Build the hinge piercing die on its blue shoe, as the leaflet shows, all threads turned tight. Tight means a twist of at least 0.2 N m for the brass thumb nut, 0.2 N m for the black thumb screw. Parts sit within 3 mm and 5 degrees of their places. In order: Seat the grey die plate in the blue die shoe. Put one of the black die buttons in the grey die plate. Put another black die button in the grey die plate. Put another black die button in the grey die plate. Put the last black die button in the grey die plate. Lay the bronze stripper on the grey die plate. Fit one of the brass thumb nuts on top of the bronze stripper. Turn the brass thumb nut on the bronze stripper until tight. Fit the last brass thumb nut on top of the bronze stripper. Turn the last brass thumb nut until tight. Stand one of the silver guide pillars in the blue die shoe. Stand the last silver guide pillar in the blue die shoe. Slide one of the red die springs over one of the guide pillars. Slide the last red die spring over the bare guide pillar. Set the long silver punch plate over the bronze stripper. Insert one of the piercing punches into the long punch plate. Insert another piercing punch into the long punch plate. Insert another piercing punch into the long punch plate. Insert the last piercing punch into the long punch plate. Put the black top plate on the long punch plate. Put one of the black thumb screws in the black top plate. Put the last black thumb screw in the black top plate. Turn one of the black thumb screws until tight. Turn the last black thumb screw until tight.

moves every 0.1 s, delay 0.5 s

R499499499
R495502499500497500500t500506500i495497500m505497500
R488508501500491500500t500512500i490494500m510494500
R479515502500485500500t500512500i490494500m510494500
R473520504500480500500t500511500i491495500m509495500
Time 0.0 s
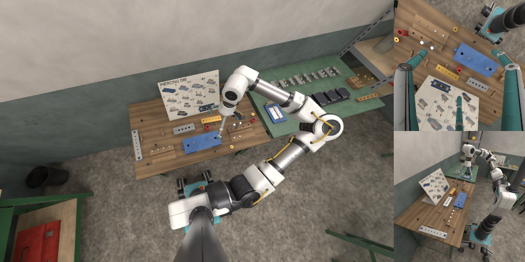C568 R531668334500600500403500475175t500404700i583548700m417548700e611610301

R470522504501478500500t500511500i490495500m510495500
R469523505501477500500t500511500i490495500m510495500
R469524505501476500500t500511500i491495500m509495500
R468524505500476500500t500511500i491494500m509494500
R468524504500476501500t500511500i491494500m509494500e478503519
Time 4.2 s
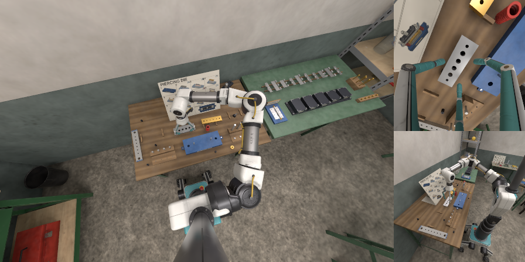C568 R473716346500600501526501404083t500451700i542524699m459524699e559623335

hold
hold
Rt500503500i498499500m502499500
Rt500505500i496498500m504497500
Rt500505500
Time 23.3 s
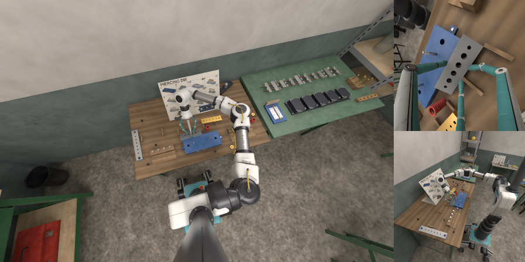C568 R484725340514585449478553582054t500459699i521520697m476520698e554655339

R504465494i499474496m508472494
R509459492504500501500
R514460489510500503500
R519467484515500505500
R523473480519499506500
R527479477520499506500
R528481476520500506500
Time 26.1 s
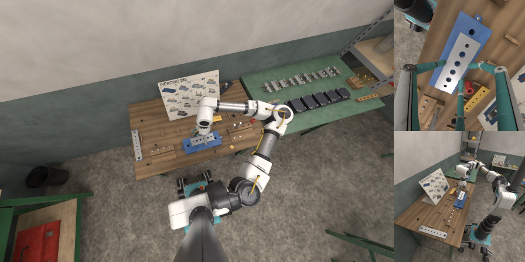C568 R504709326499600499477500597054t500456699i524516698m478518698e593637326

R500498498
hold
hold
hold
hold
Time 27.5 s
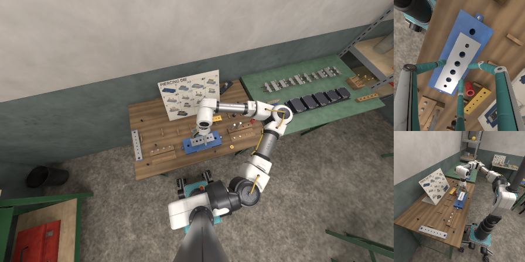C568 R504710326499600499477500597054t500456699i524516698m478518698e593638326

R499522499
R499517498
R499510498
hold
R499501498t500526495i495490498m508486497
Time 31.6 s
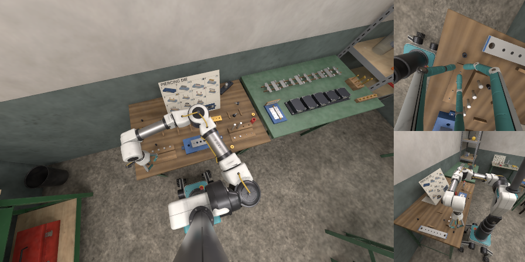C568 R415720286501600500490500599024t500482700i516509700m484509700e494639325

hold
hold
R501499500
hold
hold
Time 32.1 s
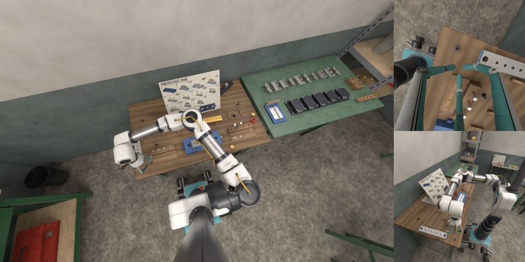C568 R411721285500600500491500600024t500482700i516509700m484509700e491639324

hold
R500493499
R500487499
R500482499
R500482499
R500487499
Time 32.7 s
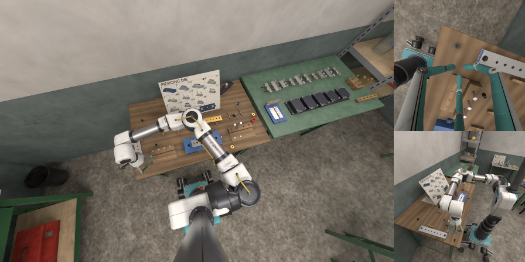C568 R411720285500600500491500600024t500482700i516509700m484509700e491639324

hold
hold
hold
hold
B499503504
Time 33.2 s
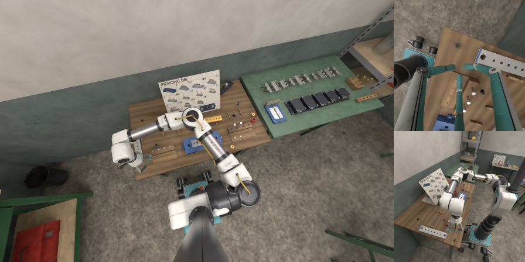C568 R411715285500600500491500600024t500482700i516509700m484509700e492636324

B498513514
B495526529
B492540543
B489551556
B487558565
R497500498 B485561570
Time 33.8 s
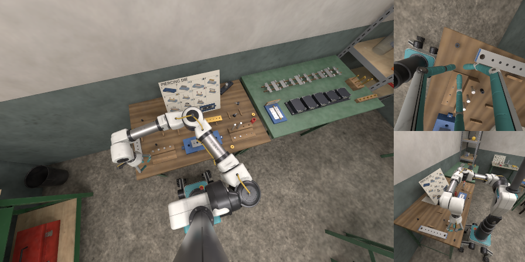C568 R411714285500600499491501600024t500482700i516509700m484509700e488636323

B485562571
B486559568
B488552561
B490543551
B493532538
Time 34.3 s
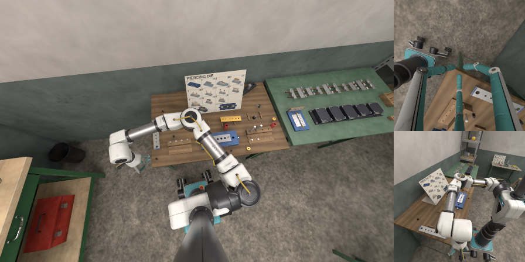C568 R409715284500600499491501600024t500482700i516509700m484509700e488636322

B496520523
hold
hold
hold
hold
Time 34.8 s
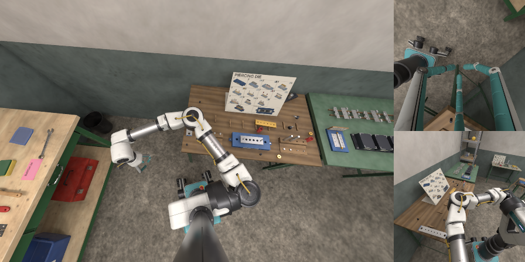C568 R413715286501600500491500600024t500482700i516509700m484509700e493636324

hold
hold
hold
hold
hold
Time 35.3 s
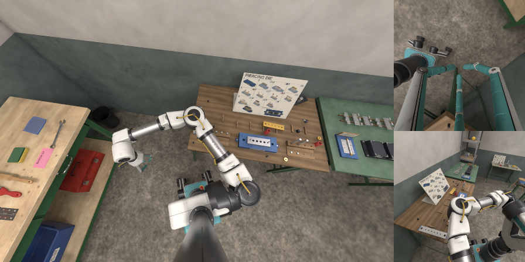C568 R412714286500600499491500600024t500482700i516509700m484509700e492636324

R509500503500503500500
R519501508500507500500
R534502516500512500500
R546503523500516500500
R555503527500519500500
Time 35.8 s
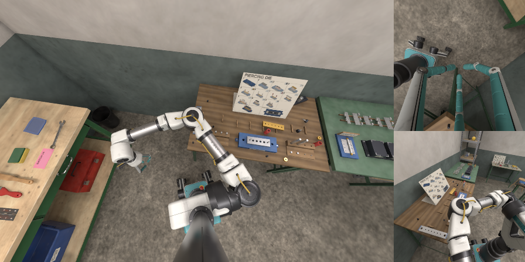C568 R411714285500600500491500600024t500482700i516509700m484509700e492636324

R559503528500521500500
R560504529500521499500
R559504529500521499500
R559504529500521499500
R558504528500521499500
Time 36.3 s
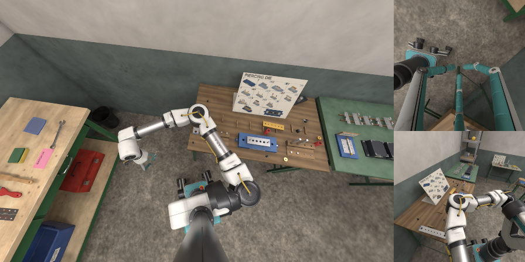C568 R425715292500600500508500600024t500482700i516509700m484509700e505636331

R559504528500521499500e567498508
R558504528500521499500
R558504528500522499500
R558504528500522499500
R558504528500521499500
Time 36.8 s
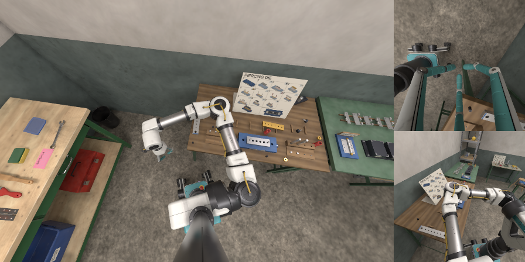C568 R447717303499600500535501594024t500482700i516509700m484509700e532636339

R555503527501520499500
R546503522501517499500
R535502516500513499500
R520501509e524501493
R509500504500503499500e512498496
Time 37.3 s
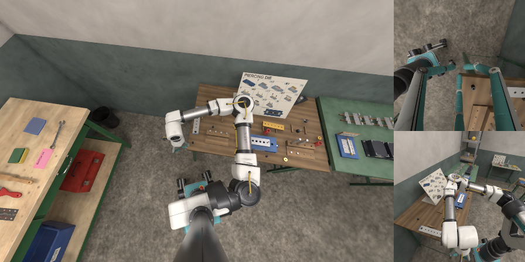C568 R474719316499600500564501577024t500482700i516509700m484509700e560636338

hold
hold
hold
hold
hold
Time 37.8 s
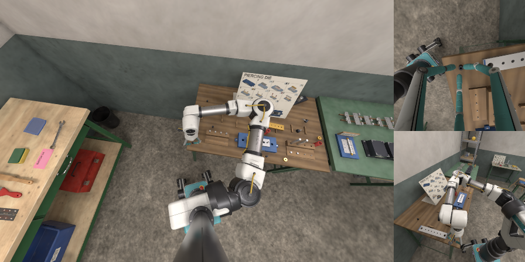C568 R488720323500600500576501565024t500482700i516509700m484509700e575637334

hold
R498499498
R497499498
hold
hold
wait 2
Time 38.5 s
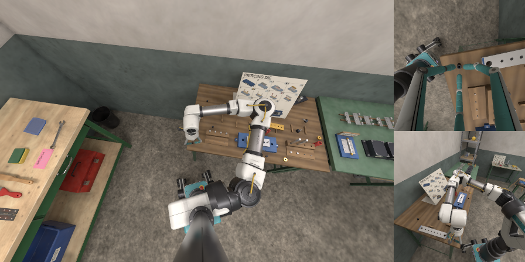C568 R488721323500600500576500564024t500482700i516509700m484509700e575637335

R500504499
R500510500
R500515499
R499515499
R499510499
hold
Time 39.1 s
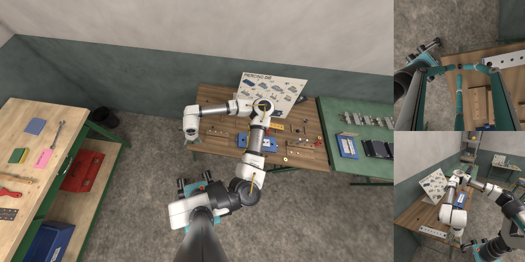C568 R487721323500600500576500564024t500482700i516509700m484509700e574637335

hold
Rt500503500i497499500m503498500
Rt500505500i495498500m505497500
Rt500505500i495498500m505497500
Rt500505500i496497500m505497500
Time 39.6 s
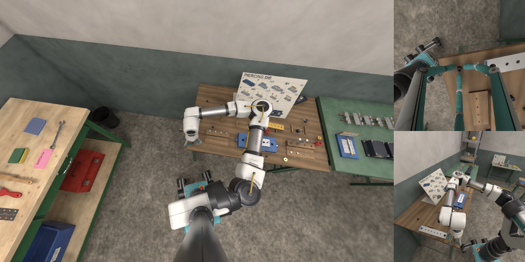C568 R488726323500600500576500564024t500482700i516509700m484509700e574640335

Rt500505500i496497500m505497500
Rt500501500i495497500m501499500
Rt500504498i495497498m505497497
Rt500508497i491495496m510494495
hold
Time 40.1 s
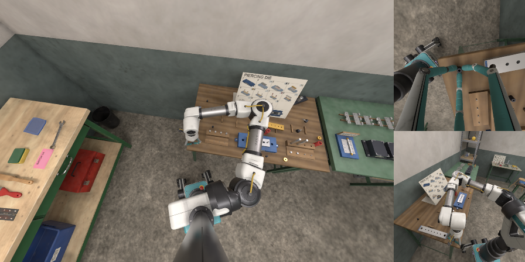C568 R488726323500600500576500564012t500488700i511507700m490506700e574640335

hold
R503491499
R510483499
R527479499
R545480499
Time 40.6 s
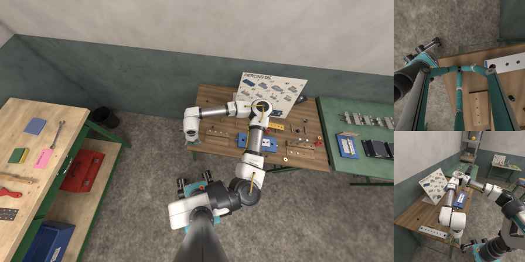C568 R488726323500600500576500564009t500489699i510506700m491505699e574640335

R559482499e566496468
R564483499e570498461
R565483499e570501455
R565483499e567504450
R565483500
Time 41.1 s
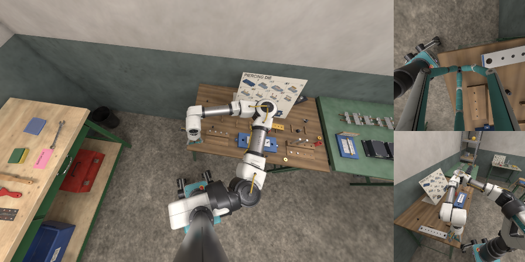C568 R495721323500600500576500564009t500489699i510506700m491505699e583638332

R565483499
R564483500
R565483500
R565483500
R565483499i491494496m509495497
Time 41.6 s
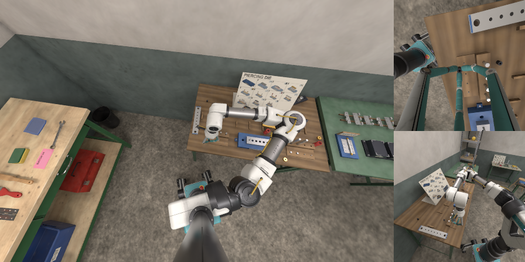C568 R522714323499600500576500564009t500489699i510506700m491505699e610638313

R565483499
R565483499
R565483499
R565483500e515519447
R565487500
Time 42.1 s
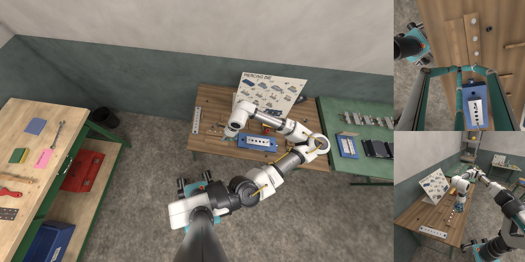C568 R549708324499600500576500565009t500489699i510506700m491505699e629644287

R564494500
R555512499
R543530498
R526538499
R513534499
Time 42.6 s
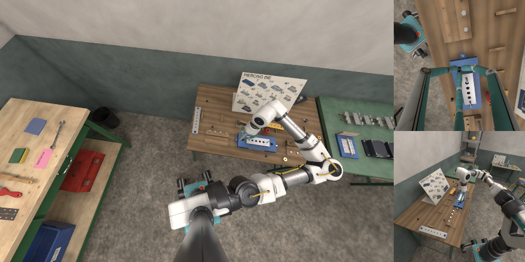C568 R580700323499600500576501564009t500489699i509506699m490505700e637651262

R504521499
hold
R499502499
hold
hold
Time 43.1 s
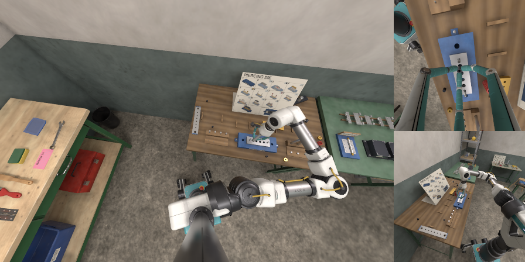C568 R594712323500600500576500564009t500489699i509506699m490505700e639654248

hold
R496500500498500494500
R494501500496500487500
R491502501494500481500
R491502502494500480500
R493502501495500484500
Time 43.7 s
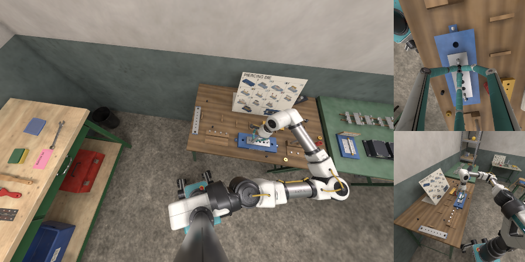C568 R594713323500600500576500564009t500489699i509506699m490505700e639654247

R496502500496500490500
R498502499498500495500
R499501499
R498500500
R498500500
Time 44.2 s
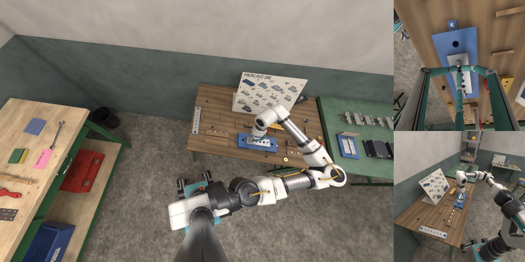C568 R593714323522597493575488565009t500489699i509506699m490505700e637650263

R499499500501500502500
R500499500502500505500
R502498498504500510500
R504499497505500514500
R506499496507500518500
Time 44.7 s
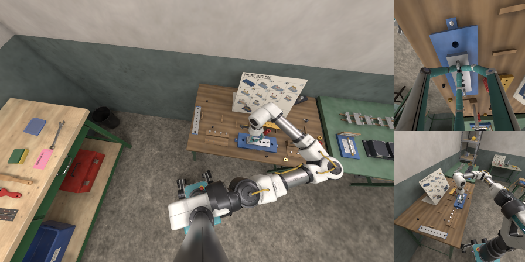C568 R593715323526596491574486565009t500489699i509506699m490505700e636650267

R507500496507500518500
R505500497505501514500
hold
R500499499501500503500
Re499515499
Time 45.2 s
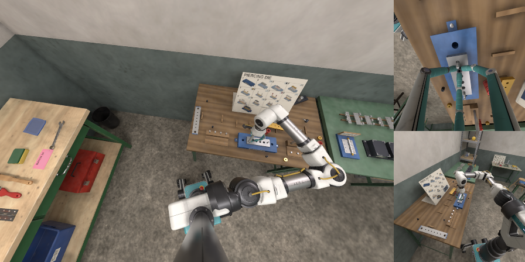C568 R593716323512599496576493565009t500489699i509506699m490506700e638651256

hold
hold
hold
hold
Rt500503499i496497498m505498498
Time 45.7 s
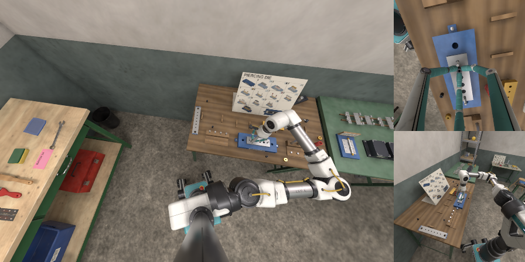C568 R594716323500600500577500564009t500489699i509506699m490505700e639653247

Rt500501500i500500501m500500501e499508501
Rt500499500i501500500m499500500
Rt500498500i501501500m498501500
R499499499t500497500i501501499m498501499
Rt500497500i502501500m497501500
Ri502501500m497502500
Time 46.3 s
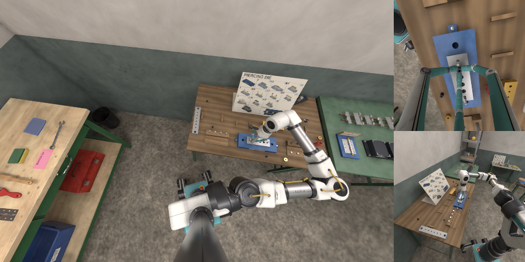C568 R594716323500600500577500564010t500489699i510506699m490506700e639655247

Rm498501500
Ri501500500
hold
hold
R501490497
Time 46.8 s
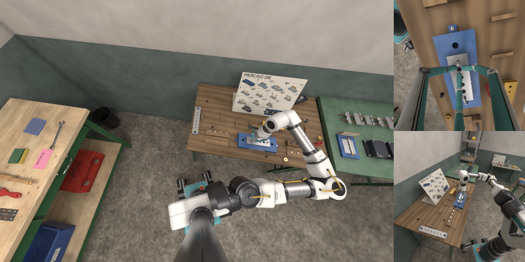C568 R594716323500600500577500564018t500485700i513508700m486508700e639657247

R503482495500501500500t500497500i502501500m499501500
R505480492500507500500i503501500m498501500
R508485489500514500500
R510492486500520500500
R513497483500523500500e499499477
R514500481500524500500e499494472
R515501481500524499500e499491472
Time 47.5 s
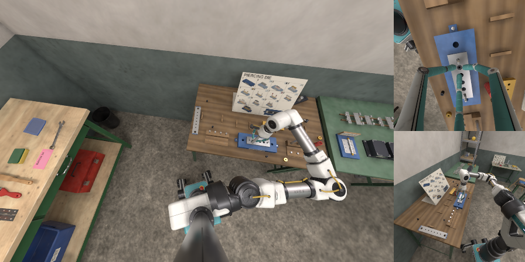C568 R595712322500600500578500563022t500482700i515509700m485509700e639657246

R516501480499524499500e499493471
R515501481500524500500e497492472
R515501481500524500500e497491470
R516501480500524500500e496492470
R516501481500523500500
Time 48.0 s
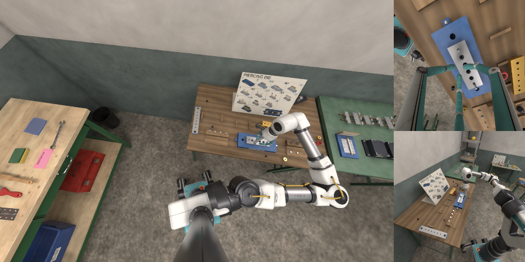C568 R600712317500600500594500535024t500482700i516509700m484509700e638657238

R516501482500523500500
R515501481500524500500
R515501481500524500500
R515502481500524500500e493504475
R515503481500524500500e492505477
